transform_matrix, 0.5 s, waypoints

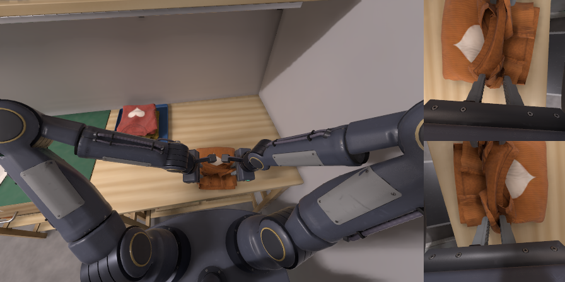R 313 -132 853, 26 23 -94, 97 -7 25, 18. L 324 7 853, 22 -26 -94, -97 7 -24, 33. Base. Head -7 54. Camera 44 -9 1451, 58 -7 -81, -12 -99 0
right matrix: 0.012 0.967 0.256 0.313 0.971 -0.072 0.227 -0.132 0.237 0.246 -0.940 0.853; gripper: 0.018
left matrix: -0.128 -0.967 0.218 0.324 -0.962 0.068 -0.263 0.007 0.240 -0.244 -0.940 0.853; gripper: 0.033
base: 0.000 0.000 0.000
head: -0.119 0.949

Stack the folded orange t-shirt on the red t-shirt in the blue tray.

right matrix: 0.039 0.989 0.145 0.313 0.970 -0.073 0.232 -0.130 0.240 0.131 -0.962 0.855; gripper: 0.069
left matrix: -0.101 -0.989 0.112 0.324 -0.966 0.071 -0.250 0.005 0.239 -0.134 -0.962 0.855; gripper: 0.067
